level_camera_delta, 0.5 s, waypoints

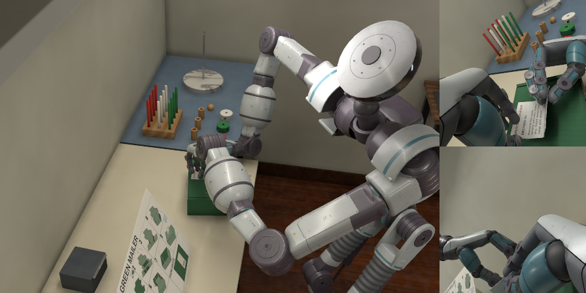R 23 1317 1662, -23 0 -97, -91 -35 22, 0, tips 22 48 152, 30 63 155, 6 66 154. L -37 1319 1599, -3 100 5, 50 6 -86, 19, tips 21 -39 153, 30 -78 155, 6 -78 154. Base. Camera 2243, 2 60 80, 100 -3 0

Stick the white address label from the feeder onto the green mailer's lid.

R505501498500496500501t502508497i500494498m500498499 L500513526500500500499t500500500i500500500m500500500 B500500500
